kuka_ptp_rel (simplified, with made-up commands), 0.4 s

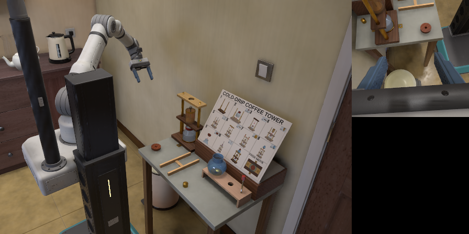R joints 52 48 76 -31 91 -37, 302 -498 315, -70 7 -71, 10 100 0, 74. Torso joints 537. Base. Camera -997 318 929, 68 -55 -49, -62 -79 3

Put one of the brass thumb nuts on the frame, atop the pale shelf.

PTP_REL {A1 0.11, A2 -0.02, A3 0.02, A4 -0.04, A5 -0.05, A6 -0.10}
SET_base({forward 46.4, left -2.6, turn_left -4.68})
